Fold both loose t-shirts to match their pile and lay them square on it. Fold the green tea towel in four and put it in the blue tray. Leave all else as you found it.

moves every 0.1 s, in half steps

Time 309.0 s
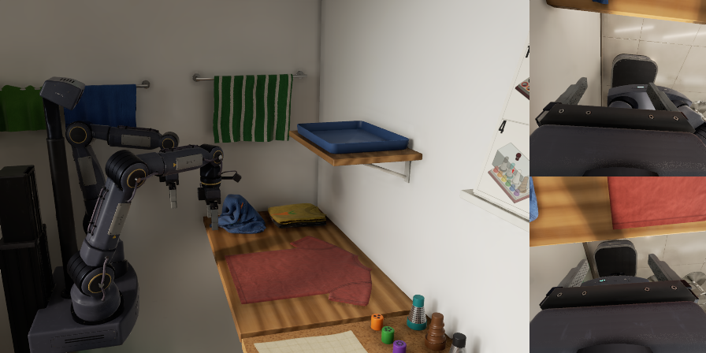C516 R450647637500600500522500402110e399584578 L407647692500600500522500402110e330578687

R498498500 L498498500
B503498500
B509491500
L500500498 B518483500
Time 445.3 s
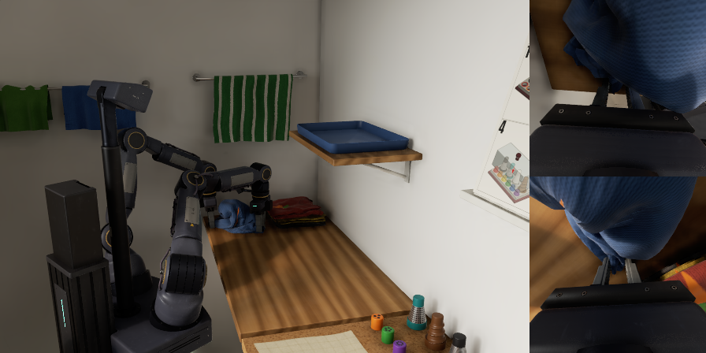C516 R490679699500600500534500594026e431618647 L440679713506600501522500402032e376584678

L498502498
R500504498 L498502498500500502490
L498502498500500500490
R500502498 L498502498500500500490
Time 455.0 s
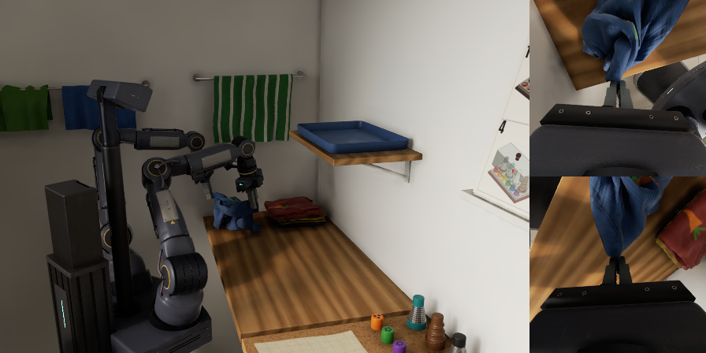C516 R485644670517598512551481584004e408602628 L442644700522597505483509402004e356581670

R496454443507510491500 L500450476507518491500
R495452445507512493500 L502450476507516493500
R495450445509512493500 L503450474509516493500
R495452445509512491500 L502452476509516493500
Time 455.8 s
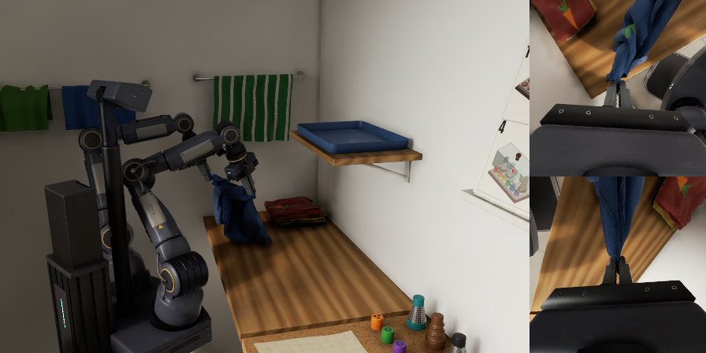C516 R483623646532593520561464570004e396599616 L443623690535593509461523411004e347582668

R497454445507512493500e485514507 L502454478509514493500
R497458449507510493500e491510507 L502458478507514493500
R498466462507508495500e494504503 L502466482505512494500
R499478472504506496500 L501478488504508496500
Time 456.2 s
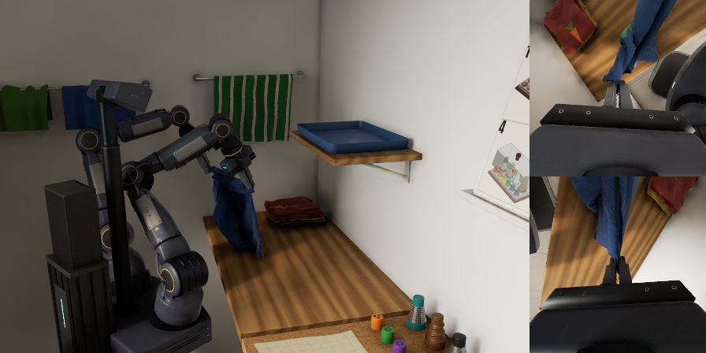C516 R483616638537590522564458565004e394601617 L443616687540591509454529416004e345582668

R500488484502504498500 L501490494
R501496494
L500498498500502500500
hold
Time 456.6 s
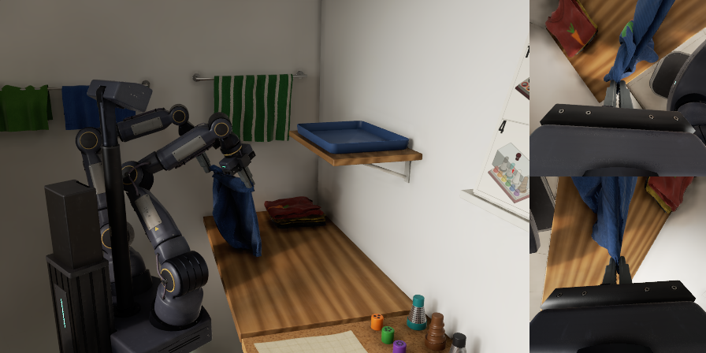C516 R483614636538590522565457563004e393601617 L443614686541591509453530417004e345582668

hold
hold
hold
R500500498
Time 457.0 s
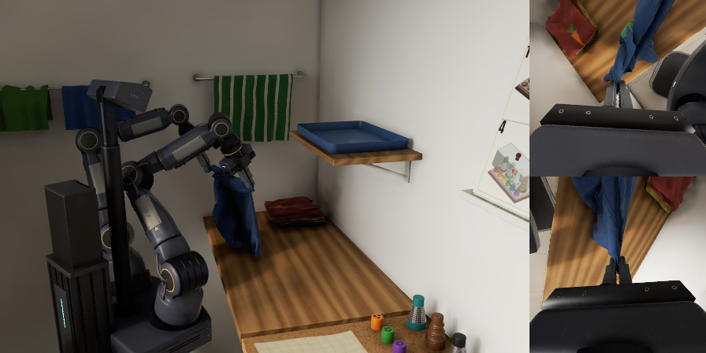C516 R483614636538590522565457563004e393601617 L443615686541591509453530417004e345582668

hold
hold
hold
R498500498
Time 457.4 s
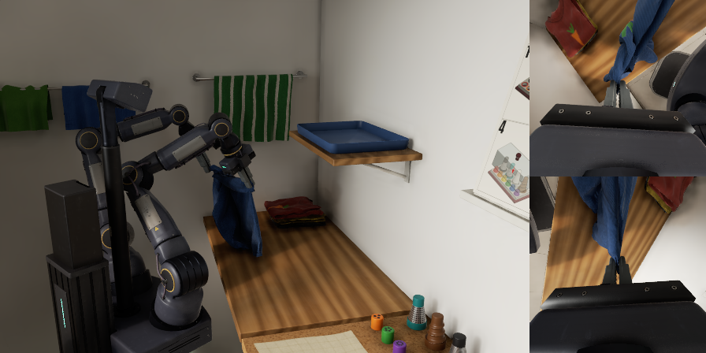C516 R483614636538590522565457563004e393601617 L443615686541591509453530417004e345582668

hold
hold
hold
hold
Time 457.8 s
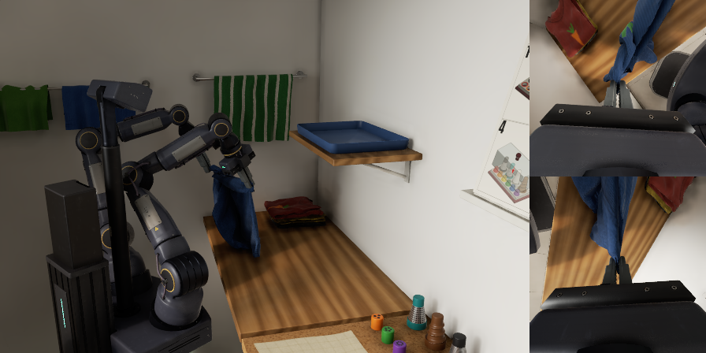C516 R483615637538590522565457563004e393601617 L443615686541591509453530417004e345582668

hold
hold
hold
hold
Re503506508
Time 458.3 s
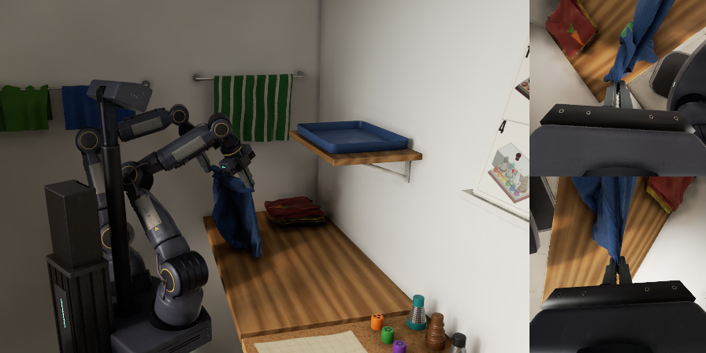C516 R483615637538590522565457563004e393601617 L443615686541591509453530417004e345582668

Re506514523
hold
hold
hold
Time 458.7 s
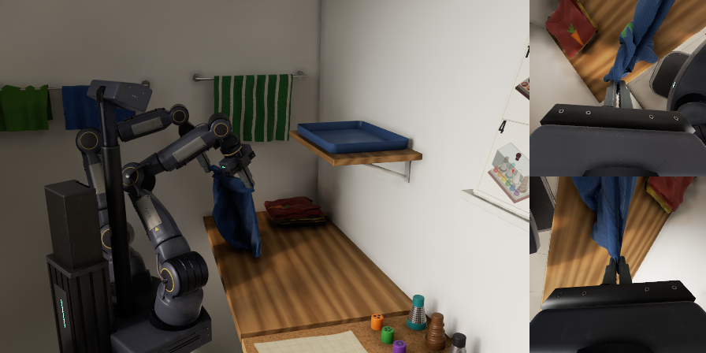C516 R483614637538590522565457563004e394603620 L443615686541591509453530417004e345582668

B499500499
B495502492
B489505479
B481509464
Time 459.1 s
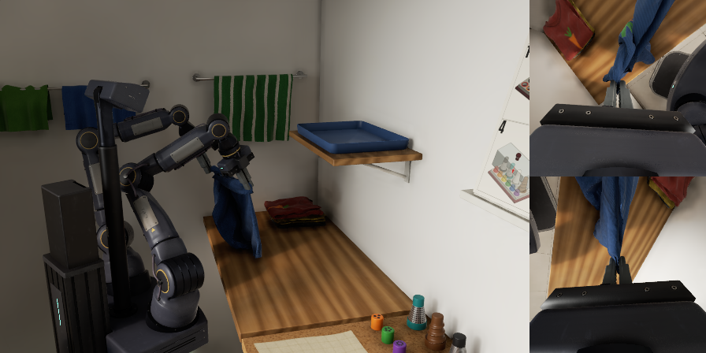C516 R481615631539590520567457561004e392603619 L444615683541591507449529419004e345582668

B474513453
R498498496 B468516442
B463518433
B462519429
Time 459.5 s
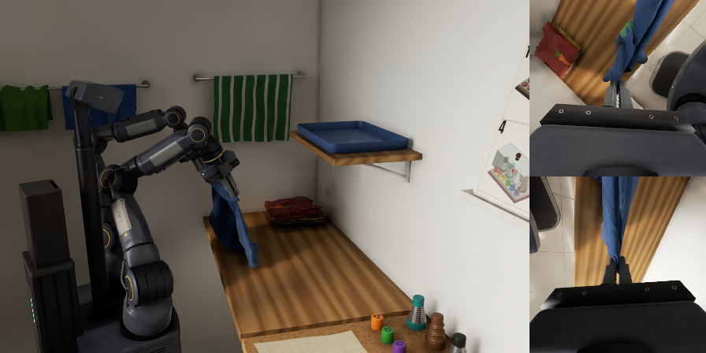C516 R471614612542590514576457549004e381603614 L443615669542591501437530428004e343582670

B461520427
B461519428
B462519430
B466517437
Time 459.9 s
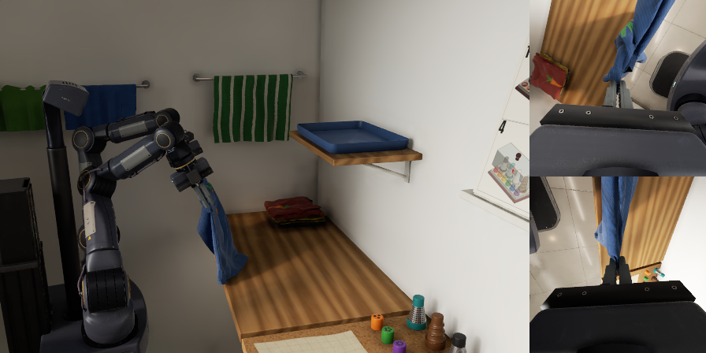C516 R451614587544590504585457530004e366603610 L437614649541591491422530445004e341582674

B471514446
B477511456
B484508470
B491504483
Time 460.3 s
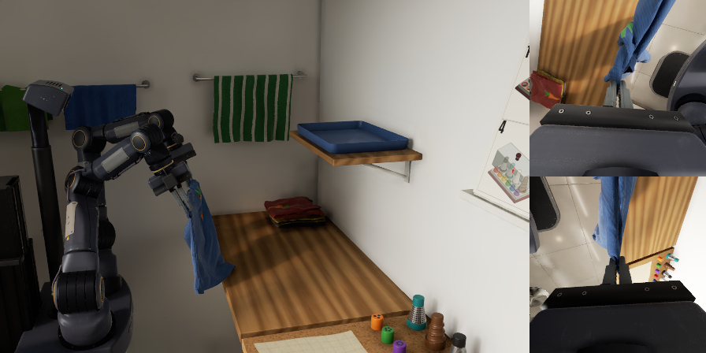C516 R440614577544590499588457520004e356603610 L433614640540591486416530454004e340582676

hold
hold
hold
hold
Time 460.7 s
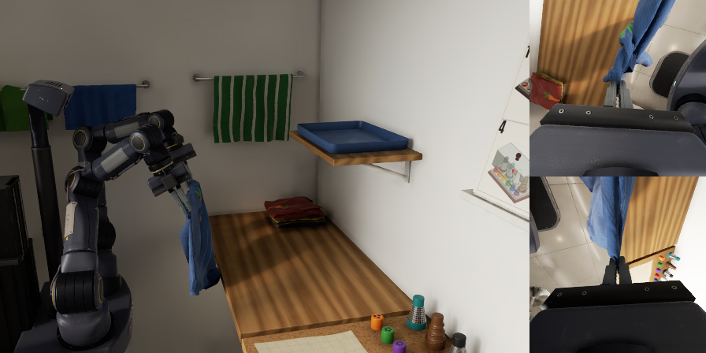C516 R440615576544590498588457519004e356603610 L433615639539591486416530455004e340582676

hold
hold
hold
hold
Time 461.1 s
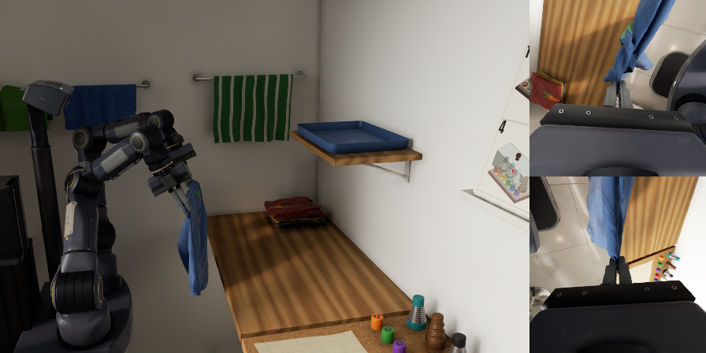C516 R440614576544590498588457519004e356603610 L433615639540591486416530455004e340582676

hold
hold
hold
hold
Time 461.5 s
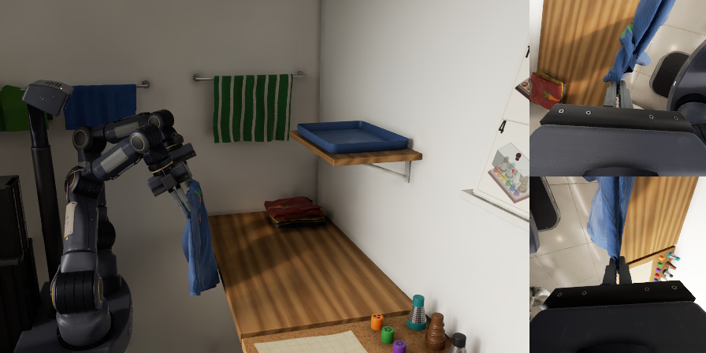C516 R440614576544590498588457519004e356603610 L433615639540591486416530455004e340582676

hold
hold
hold
hold
